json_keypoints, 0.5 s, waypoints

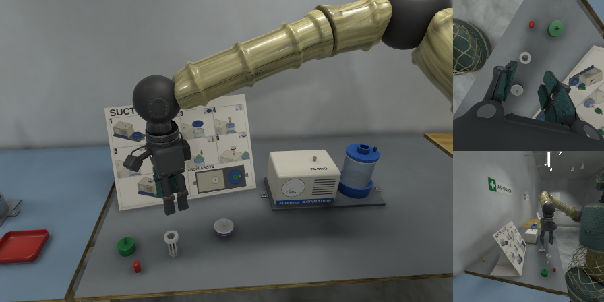R 735 57 168, 0 0 -100, 98 -21 0, 52. Base. Camera 276 263 597, 66 -52 -54, -63 -78 -1
{"arm": {"points": [735.0, 57.4, 288.1, 699.8, 65.0, 168.1, 770.1, 49.8, 168.1]}, "base": [0.0, 0.0, 0.000]}

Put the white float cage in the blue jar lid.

{"arm": {"points": [724.8, 78.7, 218.6, 694.7, 98.8, 98.6, 753.9, 57.8, 98.6]}}
